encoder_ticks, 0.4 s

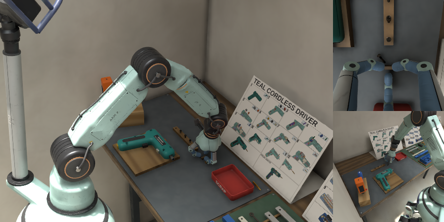R joints 27 35 100 29 43 1, 460 -172 12, 10 24 -96, 64 -75 -13, 19, tips 0 -18 133, 15 9 132, -14 8 131. Torso joints 256. Base. Camera -714 -932 1263, 63 50 -59, 63 -78 0
2354,2442,3186,2378,2533,2063,19,0,-18,133,15,9,132,-14,8,131,256,0,0,2048

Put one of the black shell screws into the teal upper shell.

2355,2443,3186,2379,2533,2061,24,0,-19,133,16,10,132,-20,12,134,256,0,0,2048
